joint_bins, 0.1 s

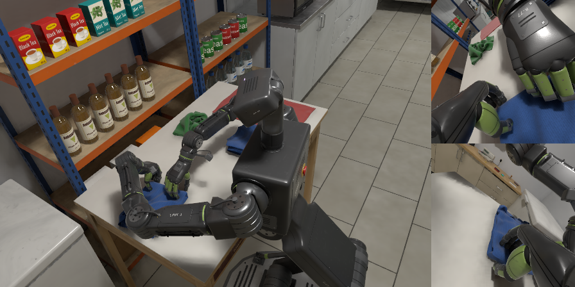R joints 68 40 -83 114 73 -46 -1, 404 -8 850, 3 12 -99, 27 95 12, 37, tips 15 21 124, 21 73 126, 4 73 125, -12 73 121, -27 75 109. L joints 74 15 -75 65 94 -69 -47, 539 -11 851, 1 8 -100, 1 100 8, 37, tips 15 -21 124, 21 -73 125, 4 -73 125, -12 -74 121, -27 -75 110. Torso joints 374. Base. Camera -188 745 1872, 36 -68 -64, -91 -40 -10

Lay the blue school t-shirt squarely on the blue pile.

128 128 128 128 128 128 128 99 128 128 128 128 128 128 128 128 128 128 128 128 128 128 128 128 128 128 127 128 128 128 99 128 128 128 128 128 128 128 128 128 128 128 128 128 128 128 128 128 128 128
